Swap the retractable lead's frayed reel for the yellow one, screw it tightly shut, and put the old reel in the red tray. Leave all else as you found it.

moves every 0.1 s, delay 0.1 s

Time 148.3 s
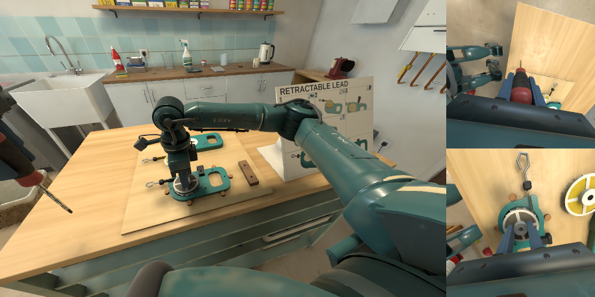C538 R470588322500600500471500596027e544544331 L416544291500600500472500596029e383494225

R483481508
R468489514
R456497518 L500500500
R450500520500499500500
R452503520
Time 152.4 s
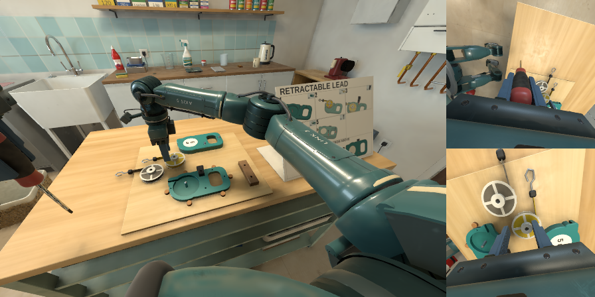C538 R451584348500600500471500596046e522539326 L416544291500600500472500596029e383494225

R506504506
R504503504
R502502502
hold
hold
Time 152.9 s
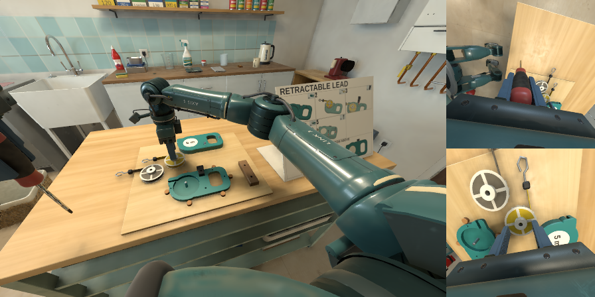C538 R454586351500600500471500596046e525540327 L416544291500600500472500596029e383494225

R501506500
R501511501
R501513501
R501511500
R500507500
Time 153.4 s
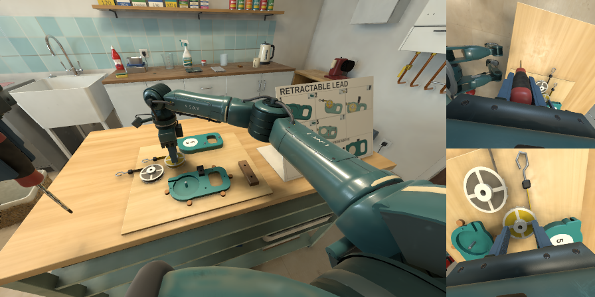C538 R454591351500600500471500596046e525542328 L416544291500600500472500596029e383494225

hold
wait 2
R500499500500500500490
R499499499500500500460
R499499499500500500460
R499500500500500500463
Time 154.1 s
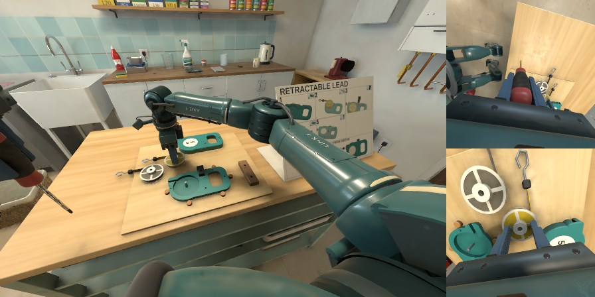C538 R454591351500600500471500596033e525543328 L416544291500600500472500596029e383494225

hold
R500499500
R500492500
R500484499
R502479496
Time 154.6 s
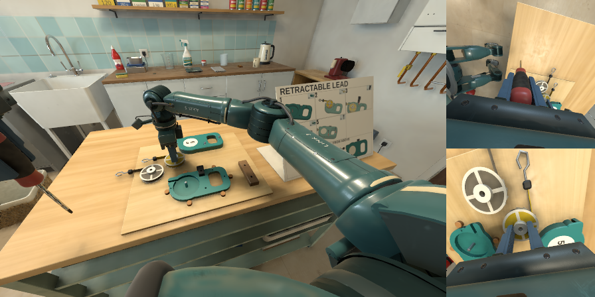C538 R454590351500600500471500596027e525542327 L416544291500600500472500596029e383494225

R505480491
R511487481
R517494470
R521498463499500500500
R522499460
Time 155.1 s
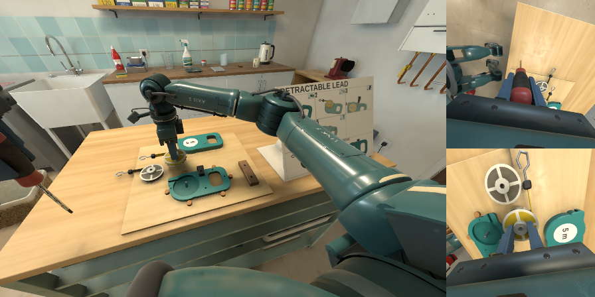C538 R459582341500600501471499596027e535539330 L416544291500600500472500596029e383494225

R522499459
R520499463
R514502475
R507504486
R504504492
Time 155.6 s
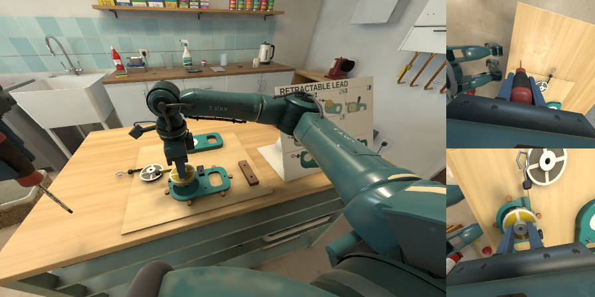C538 R468583324500600500471500596027e543540331 L416544291500600500472500596029e383494225

R503503495
R502502497
hold
R500500499
hold
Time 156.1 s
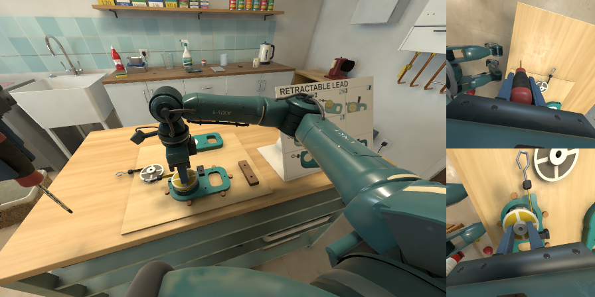C538 R470584321500600500471500596027e544541331 L416544291500600500472500596029e383494225

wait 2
R500504501
R500509502
R500511502
R500511500
R500511500
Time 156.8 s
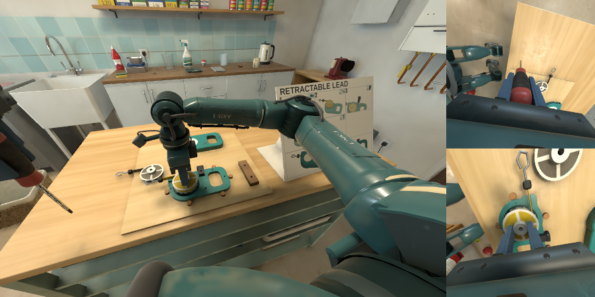C538 R470587322500600499471500596027e544543331 L416544291500600500472500596029e383494225

R500510500
R500506500
hold
hold
R500501500500500500519
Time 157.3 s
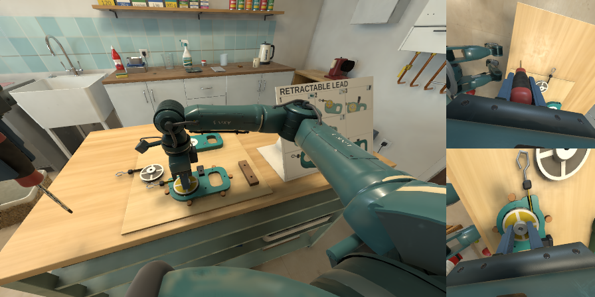C538 R470591322500600500471500596027e544545331 L416544291500600500472500596029e383494225

hold
hold
hold
R500494500
R500485500
